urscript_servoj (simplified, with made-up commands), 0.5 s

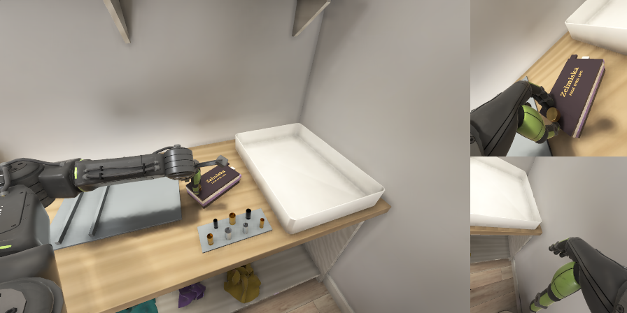R joints 90 82 -61 133 -99 87 -130, 378 -303 242, 0 0 -100, 100 0 0, 96, tips 15 -12 123, 21 106 124, 4 106 125, -13 107 122, -28 104 102. L joints 70 68 -78 121 41 -85 88, 467 330 71, 4 1 -100, -84 -54 -3, 33, tips 16 -23 124, 24 -71 125, 7 -71 125, -10 -40 66, -22 -39 59. Torso joints 342. Base. Camera 100 34 544, 73 31 -61, 39 -92 0
right: servoj([1.5651, 1.4303, -1.0673, 2.3286, -1.7337, 1.5247, -2.2617])
right: rq_move(0)
right: set_thumb([0.015, -0.012, 0.123])
right: set_index([0.021, 0.106, 0.124])
right: set_middle([0.004, 0.106, 0.125])
right: set_ring([-0.013, 0.107, 0.122])
right: set_little([-0.028, 0.104, 0.102])
left: servoj([1.2230, 1.1842, -1.3686, 2.1135, 0.7185, -1.4822, 1.5444])
left: rq_move(167)
left: set_thumb([0.016, -0.023, 0.124])
left: set_index([0.024, -0.071, 0.125])
left: set_middle([0.007, -0.071, 0.125])
left: set_ring([-0.010, -0.040, 0.066])
left: set_little([-0.022, -0.039, 0.059])
set_torso([0.342])
set_base([0.000, 0.000, 0.0000])

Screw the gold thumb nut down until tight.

right: servoj([1.5638, 1.4312, -1.0679, 2.3288, -1.7344, 1.5228, -2.2619])
left: servoj([1.2564, 1.0373, -1.3976, 2.0382, 0.7346, -1.7811, 1.8678])
left: set_little([-0.021, -0.039, 0.059])
set_base([0.000, 0.000, 0.0001])
